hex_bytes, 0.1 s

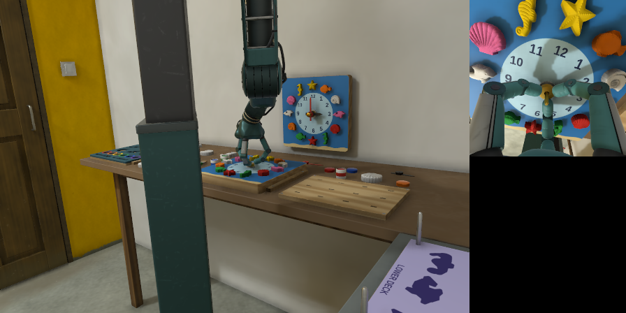R 39 287 1115, 0 100 0, 60 0 -80, 20, tips 0 -19 136, 15 9 136, -15 9 136. Base. Camera 325, -1 22 97, 100 6 0

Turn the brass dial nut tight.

800800800800800800D768007F17FF800800800800800800800800800
